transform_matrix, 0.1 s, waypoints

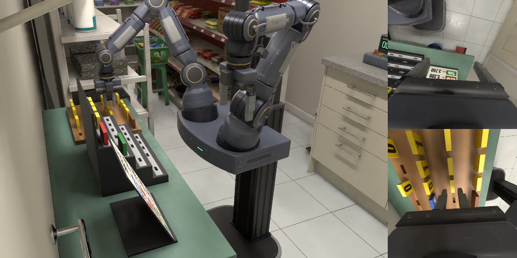R 391 -377 103, 0 0 -100, -99 10 0, 26. L 240 360 331, 0 0 -100, 0 100 0, 110. Base. Camera 788 1098 724, -44 -78 -45, -87 49 0
right matrix: -0.104 -0.995 -0.003 0.391 -0.995 0.104 0.005 -0.377 -0.004 0.003 -1.000 0.103; gripper: 0.026
left matrix: -1.000 0.000 -0.001 0.240 0.000 1.000 0.000 0.360 0.001 0.000 -1.000 0.331; gripper: 0.110
base: 0.000 0.000 0.000

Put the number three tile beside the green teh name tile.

right matrix: -0.111 -0.994 0.000 0.390 -0.994 0.111 -0.001 -0.380 0.001 0.000 -1.000 0.095
